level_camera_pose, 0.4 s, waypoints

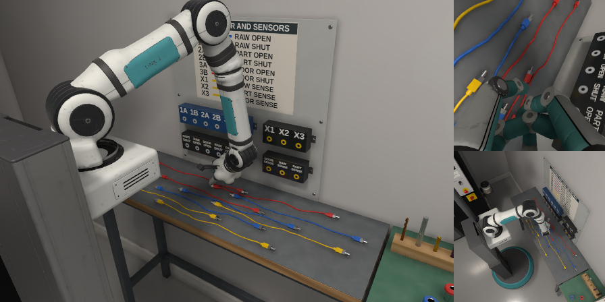R -59 667 1072, -36 71 61, 71 -22 67, 21, tips 0 -15 145, -13 4 120, 15 22 108, -8 12 147, 20 7 92. Base. Camera 1646, -2 46 89, 100 4 0
R485667518464571561571478567021t500500500i500500500m500500500r500500500l500500500 B500500500

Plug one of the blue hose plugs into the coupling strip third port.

R511680512442568545542478588021i499500498r500499501l500500501
